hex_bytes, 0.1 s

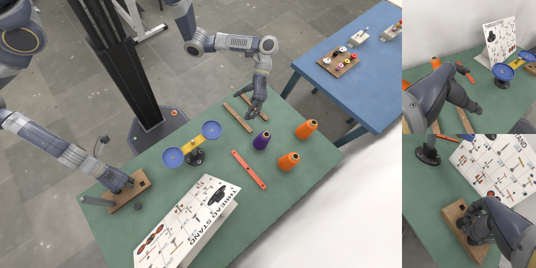R -324 830 152, 0 100 0, 88 0 -47, 23, tips 15 28 124, 24 66 126, 6 65 125, -10 41 58, -21 40 52. L 158 697 429, -56 79 -23, -38 0 93, 96, tips 15 11 124, 24 -103 125, 6 -104 125, -10 -40 66, -22 -39 60. Base. Camera 900, -1 92 40, 100 1 0

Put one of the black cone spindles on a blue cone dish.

800800800800800800EB98008008008008008008008008007F48177FA7F98127EE800800800800800800000800800800800800800800800800800800800800800800800800800
